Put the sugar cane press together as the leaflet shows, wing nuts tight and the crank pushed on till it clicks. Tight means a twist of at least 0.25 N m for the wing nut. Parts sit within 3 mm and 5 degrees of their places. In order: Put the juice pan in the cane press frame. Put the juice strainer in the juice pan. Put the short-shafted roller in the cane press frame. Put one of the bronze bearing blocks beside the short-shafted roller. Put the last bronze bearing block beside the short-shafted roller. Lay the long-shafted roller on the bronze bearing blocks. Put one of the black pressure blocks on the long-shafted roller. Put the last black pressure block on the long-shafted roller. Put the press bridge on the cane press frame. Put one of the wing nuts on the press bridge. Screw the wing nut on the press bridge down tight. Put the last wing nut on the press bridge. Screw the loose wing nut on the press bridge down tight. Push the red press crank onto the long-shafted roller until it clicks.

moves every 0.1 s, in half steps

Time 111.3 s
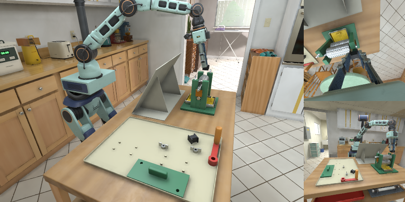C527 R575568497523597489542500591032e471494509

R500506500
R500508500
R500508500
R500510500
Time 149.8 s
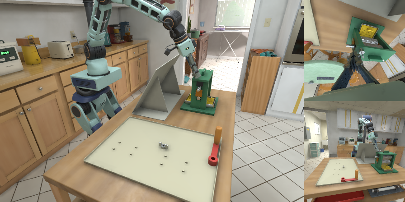C527 R554571457547588503493500600000e448479491

R467500518502504504500
R463500535502506504500
R478500551502506504500
R501500558502506504500
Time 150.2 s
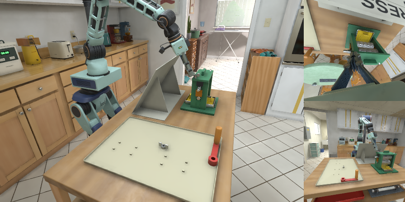C527 R549571465545589502498499600000e444474496

R529500553502506506500
R549500534502506504500
R559502506502506504500
R558502482502506504500
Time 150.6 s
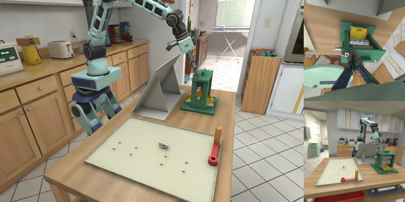C527 R557571471543590501502498600000e450477499

R539502458502508504500
R515502444501508502500
R488502442501506502500
R466502449501506502500
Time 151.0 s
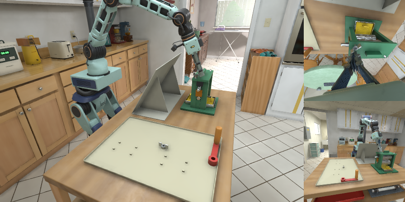C527 R560571460540592501507496600000e456482494

R448502474501508502500
R442500501501508502500
R449502528502508504500
R467500546500506504500
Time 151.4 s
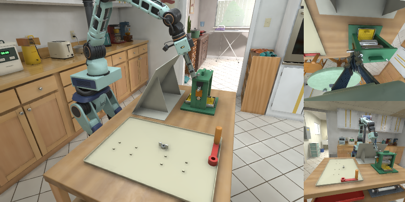C527 R550571461539592499514495599000e449477497

R494502559500506506500
R519502559502506506500
R543500545502506504500
R557500517502506504500
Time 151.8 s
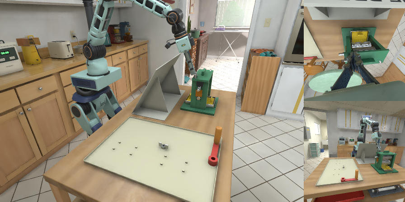C527 R554571471536593497519496598000e451476502

R560500488502506504500
R548502465501506502500
R522502449501508502500
R497502441501508502500
